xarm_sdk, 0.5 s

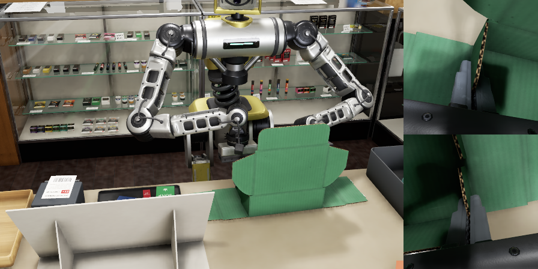R 359 -53 44, 19 1 -98, 5 -100 0, 2. L 434 174 24, 62 3 -79, 5 -100 0, 2. Base. Camera 1477 -344 818, -87 14 -47, 15 99 0
right.set_servo_cartesian([359.1, -52.7, 44.1, -179.9, -10.8, 2.8])
right.set_gripper_position(17)
left.set_servo_cartesian([434.5, 174.2, 23.8, 179.9, -38.2, 2.8])
left.set_gripper_position(18)
base.move(0.0, 0.0, 0.0)

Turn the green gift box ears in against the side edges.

right.set_servo_cartesian([359.8, -52.2, 42.0, -179.7, -11.2, 2.7])
right.set_gripper_position(233)
left.set_servo_cartesian([433.5, 173.7, 20.4, 179.8, -39.1, 2.7])
left.set_gripper_position(0)
base.move(-0.1, 0.0, 0.0)
